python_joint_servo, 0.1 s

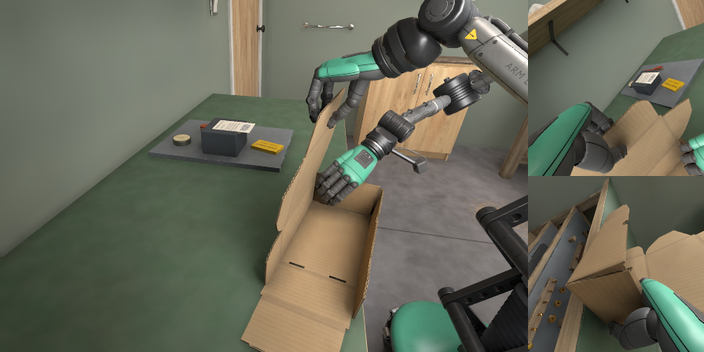R joints 32 40 -54 105 26 -39 -14, 515 -67 20, 51 -9 -86, 41 90 15, 5, tips 13 41 123, 21 60 124, 4 63 124, -13 65 122, -27 68 110. L joints 62 31 -50 105 44 -69 25, 563 20 246, 21 -13 -97, -82 52 -24, 0, tips 17 -38 124, 24 -52 126, 2 -47 124, -12 -45 121, -27 -50 109. Torso joints 283. Base. Camera 620 532 425, 9 -85 -51, -99 -11 2
right.servo_j([0.558, 0.691, -0.937, 1.839, 0.452, -0.677, -0.244])
right.gripper.move(0.005)
right.move_thumb(0.013, 0.041, 0.123)
right.move_index(0.021, 0.060, 0.124)
right.move_middle(0.004, 0.063, 0.124)
right.move_ring(-0.013, 0.065, 0.122)
right.move_little(-0.027, 0.068, 0.110)
left.servo_j([1.084, 0.540, -0.875, 1.827, 0.773, -1.209, 0.439])
left.gripper.move(0.000)
left.move_thumb(0.017, -0.038, 0.124)
left.move_index(0.024, -0.052, 0.126)
left.move_middle(0.002, -0.047, 0.124)
left.move_ring(-0.012, -0.045, 0.121)
left.move_little(-0.027, -0.050, 0.109)
torso.move(0.283)
base.move(0.000, 0.000, 0.000)

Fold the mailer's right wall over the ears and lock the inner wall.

right.servo_j([0.576, 0.695, -0.964, 1.817, 0.463, -0.671, -0.283])
right.gripper.move(0.000)
right.move_thumb(0.023, 0.073, 0.105)
right.move_index(0.021, 0.050, 0.120)
right.move_middle(0.004, 0.058, 0.122)
right.move_ring(-0.012, 0.059, 0.120)
right.move_little(-0.027, 0.062, 0.109)
left.servo_j([1.081, 0.538, -0.880, 1.814, 0.772, -1.204, 0.432])
left.move_thumb(0.015, -0.063, 0.113)
left.move_index(0.020, -0.037, 0.120)
left.move_middle(0.005, -0.039, 0.119)
left.move_ring(-0.012, -0.045, 0.120)
left.move_little(-0.026, -0.049, 0.108)
